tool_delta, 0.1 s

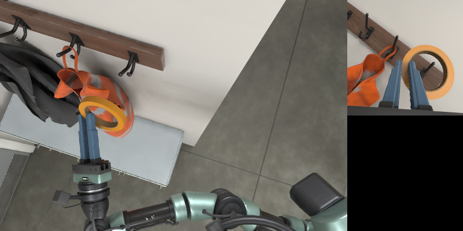R -192 682 126, -9 -22 97, 85 -53 -4, 12. Camera 1689, 0 98 19, 100 0 0

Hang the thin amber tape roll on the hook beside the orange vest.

R499502505500500500488
